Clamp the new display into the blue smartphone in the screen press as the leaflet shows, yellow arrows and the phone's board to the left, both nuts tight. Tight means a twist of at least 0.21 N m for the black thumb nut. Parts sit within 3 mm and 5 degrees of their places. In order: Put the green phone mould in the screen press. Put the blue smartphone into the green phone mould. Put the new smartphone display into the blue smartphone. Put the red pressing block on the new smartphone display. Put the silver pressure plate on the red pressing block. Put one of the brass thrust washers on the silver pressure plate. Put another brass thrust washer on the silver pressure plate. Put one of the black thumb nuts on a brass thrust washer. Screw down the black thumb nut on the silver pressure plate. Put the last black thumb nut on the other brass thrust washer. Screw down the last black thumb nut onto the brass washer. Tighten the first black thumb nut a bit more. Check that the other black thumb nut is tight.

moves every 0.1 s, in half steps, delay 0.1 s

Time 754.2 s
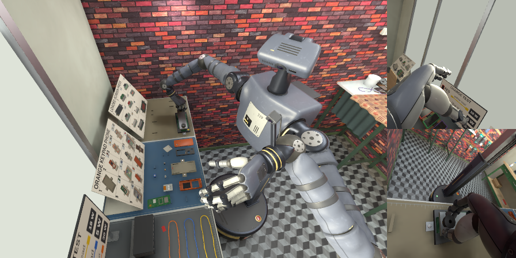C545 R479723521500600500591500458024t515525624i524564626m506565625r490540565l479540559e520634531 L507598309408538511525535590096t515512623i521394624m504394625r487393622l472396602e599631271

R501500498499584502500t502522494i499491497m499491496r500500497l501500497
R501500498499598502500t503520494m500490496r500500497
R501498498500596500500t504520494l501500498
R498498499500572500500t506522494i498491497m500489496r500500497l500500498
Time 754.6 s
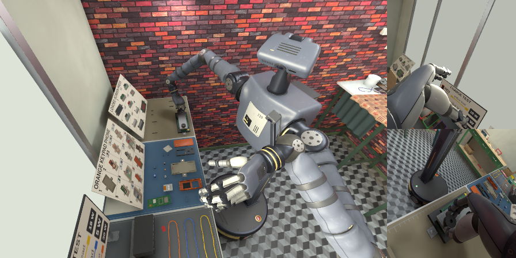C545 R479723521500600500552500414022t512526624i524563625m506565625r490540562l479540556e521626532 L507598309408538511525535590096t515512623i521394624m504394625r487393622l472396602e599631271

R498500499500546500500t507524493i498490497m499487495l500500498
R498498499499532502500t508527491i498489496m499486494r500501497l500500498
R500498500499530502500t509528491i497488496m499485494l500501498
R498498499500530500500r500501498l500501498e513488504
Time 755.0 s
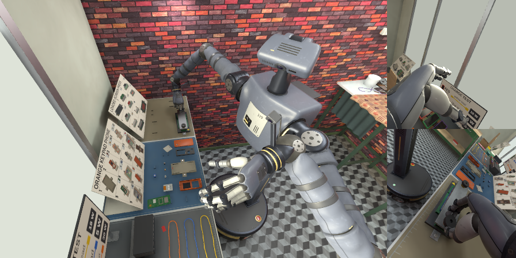C545 R479723521500600500516500401022t511527624i524562625m507566625r490541558l479540553e522617532 L507598309408538511525535590096t515512623i521394624m504394625r487393622l472396602e599631271

R498498499500530500500r500501498
R497498501499532502500
R497498501499534502500t511528491r500501499l500501499
R497498501500534500500
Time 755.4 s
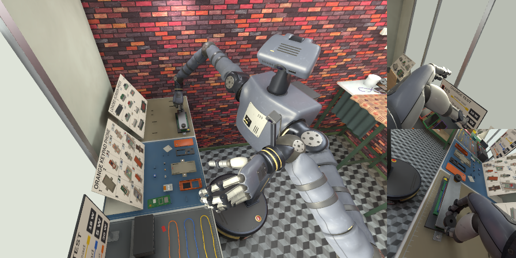C545 R479723521500600500492500400022t511527624i524563625m507566625r490542557l478541551e528617534 L507598309408538511525535590096t515512623i521394624m504394625r487393622l472396602e598632271

R497500501500536500500
R497500501500536500500t512527490m498483493r499501499
R497498501502536501500
R497500501502552501500
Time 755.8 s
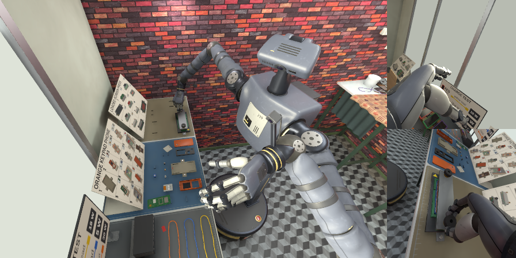C545 R479723521500600500470500405022t511528624i524562625m507566626r490543556l478542551e533617536 L507598309408538511525535590096t515512623i521394624m504394625r487393622l472396602e598632271

R496500503502578501500t514528490
R498498504499574502500e565502512
R497498505499540502500
hold
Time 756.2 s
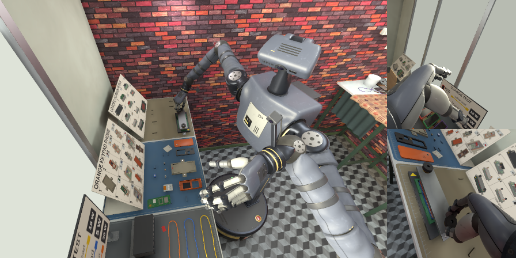C545 R479723520500600499430499428022t510527624i524561625m507568626r490543556l478542551e546617539 L508598309408538511525535590096t515512623i521394624m504394625r487393622l472396602e599632271

Rt517528490m498481492
hold
R495500506502528501500e517498502
R496500505503572499500t518528489e530488501
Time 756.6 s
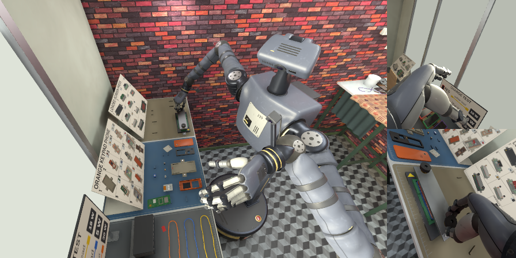C545 R479723520500600499428500431021t510527624i524561625m506567626r490543556l478542551e546617539 L507598309408538511525535590096t515512623i521394624m504394625r487393622l472396602e599632271

R497498505502576501500
R497498507501542503500
Rt505522492i498490496m500479491
Rt490510497i499493497m500484494
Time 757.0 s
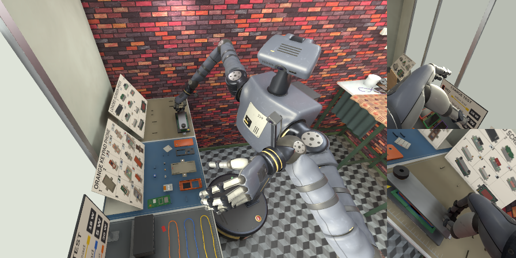C545 R478723519500600499407500463000t529549617i523556623m506563625r490543556l478542551e550614539 L507599308408538511525535590096t515512623i521394624m504394625r487393622l472396602e599632271

Ri499492497
R505502504500500500500t490506498m499487495 B500500500
Rt490507498i498490497m499486494
Rm500486494
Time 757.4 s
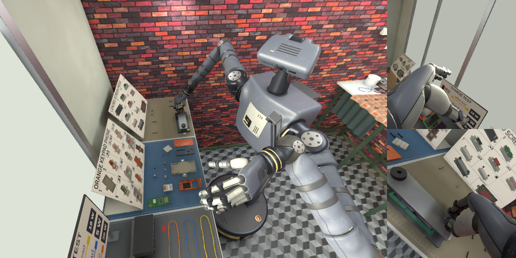C545 R478723518500600498407499464000t527549618i523556624m506561625r490543556l478542551e550614539 L507598308408538510525535590096t515512623i521394624m504394625r487393622l472396602e599632271

Rt492508497m500486494
R501500503500500500500i499489496m500485494
Rt492509496
hold
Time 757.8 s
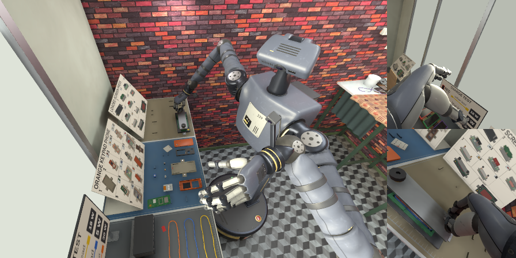C545 R477723518500600498407499464000t526549618i523556625m507559625r490543556l478542551e550614539 L507598308408538511525535590096t515512623i521394624m504394625r487393622l472396602e599632271

Rm498487494
hold
Rt493505497i498492497m499489495r500500501
Rt493491502i499503500m501500498r500498503l501498502
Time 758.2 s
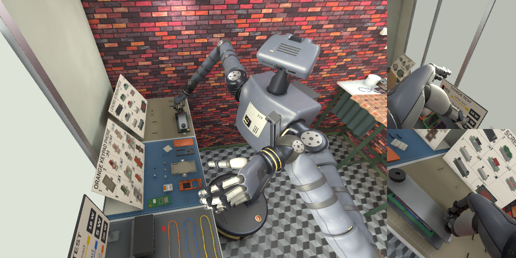C545 R477723518500600498407499464000t526549619i523556625m505558625r490543556l478542551e549615539 L507598308408538510525535590096t515512623i521394624m504394625r487393622l472396602e599632271

Rt490475505i501514502m501511500r501497506l500499504
Rt490469505i501518502m500513500r500498508l500498505
Rt489468505i501514501m500514501
R506504512t487470504m500507500l500500502
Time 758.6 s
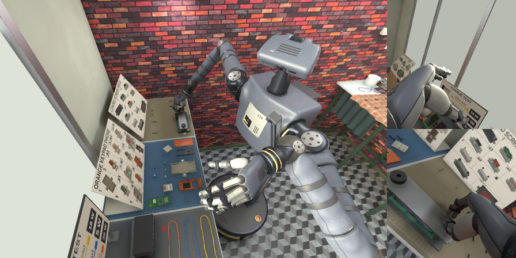C545 R477722517500600497407499464020t523536620i524571627m506569625r490540563l478540556e549614539 L507598308408538510525535590096t515512623i521394624m504394625r487393622l472396602e599632271

Rt489480501r500500502l501500502
Rt498497501
Rt503507500i500499499l500500502
Rt504509500l500500502
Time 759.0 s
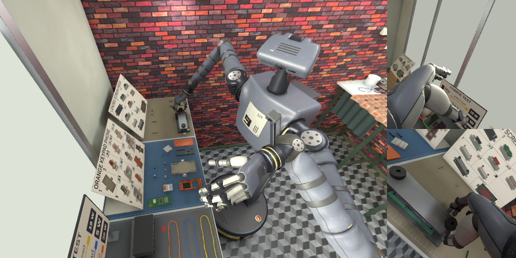C545 R478723519500600498407499464048t512511624i524575626m506574625r490540566l479539558e550614539 L507598309408538510525535590096t515512623i521394624m504394625r487393622l472396602e599632271

Rt502506500
Rt501504500
hold
hold
